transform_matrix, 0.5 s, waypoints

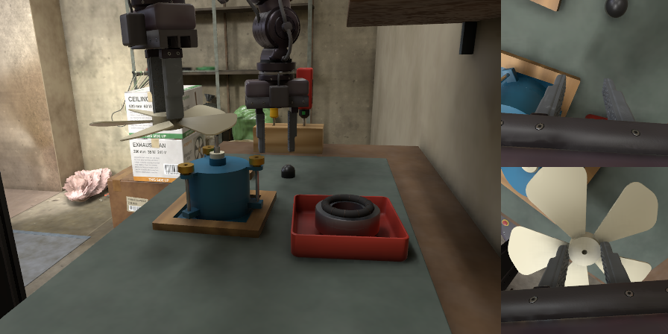R 435 -120 1060, 0 0 -100, 71 -71 0, 38. L 539 121 954, 0 0 -100, 96 29 0, 44. Base. Camera 656 -604 1131, -22 93 -29, 98 22 -3
right matrix: 0.707 0.708 0.001 0.435 0.708 -0.707 0.001 -0.120 0.001 0.000 -1.000 1.060; gripper: 0.038
left matrix: -0.286 0.958 -0.003 0.539 0.958 0.286 0.001 0.121 0.002 -0.002 -1.000 0.954; gripper: 0.044
base: 0.000 0.000 0.000

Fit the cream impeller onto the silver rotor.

right matrix: 0.706 0.708 0.002 0.456 0.708 -0.706 0.005 -0.014 0.005 -0.002 -1.000 1.051; gripper: 0.029
left matrix: -0.613 0.790 0.002 0.545 0.790 0.613 0.002 0.181 0.001 0.003 -1.000 0.930
